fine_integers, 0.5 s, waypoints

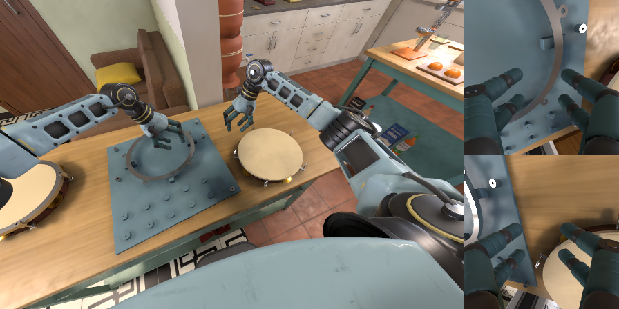R 563 -173 102, -2 36 -93, 1 -93 -36, 43, tips 18 -30 131, 19 30 131, -19 29 131, -19 -30 131. L 558 70 103, 1 -36 -93, 2 -93 36, 43, tips 18 30 131, 19 -29 131, -19 -30 131, -19 30 131. Base. Head -18 54. Camera 124 -22 552, 55 -18 -82, -30 -95 0
56344,-17305,10188,-27750,-241,180,4321,1831,-2990,13106,1857,2950,13086,-1857,2929,13079,-1857,-2955,13096,55789,7039,10270,27705,271,28,4329,1838,3002,13083,1857,-2948,13114,-1857,-2983,13106,-1857,2981,13135,0,0,0,-3067,9509

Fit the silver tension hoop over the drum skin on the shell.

57570,-14757,10188,-27837,-154,31,4316,1833,-2940,13048,1857,2955,13089,-1857,2888,13093,-1857,-2960,13057,57448,10290,10270,27826,240,35,4371,1839,2980,13087,1857,-2982,13119,-1857,-3016,13111,-1857,2904,13079,1,3,2,-3065,9507
